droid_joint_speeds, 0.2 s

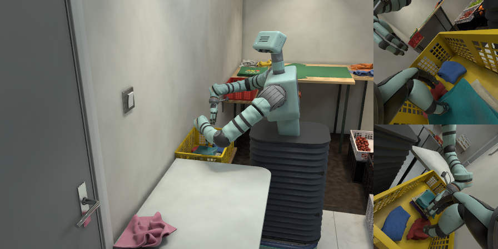R joints 50 56 -46 110 111 -74 -18, 434 -121 200, 0 4 -100, 1 100 4, 37, tips 12 14 104, 18 65 105, 3 64 105. L joints 52 28 -54 88 92 -68 -20, 448 -16 95, 0 -4 -100, 1 100 -4, 45, tips 12 -11 104, 18 -68 105, 3 -68 106. Torso joints 213. Base. Camera -18 1933 997, 27 -89 -36, -96 -28 -3

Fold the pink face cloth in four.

[0.00, 0.00, 0.00, 0.00, 0.00, 0.00, 0.00, 0.54, 0.000, 0.000, 0.000, 0.000, 0.000, 0.000, 0.000, 0.000, 0.000, 0.11, 0.07, 0.01, 0.17, 0.06, -0.10, 0.23, 0.44, 0.000, 0.000, 0.000, 0.000, 0.000, 0.000, 0.000, 0.000, 0.000, 0.000, 0.000, 0.000, 0.00]
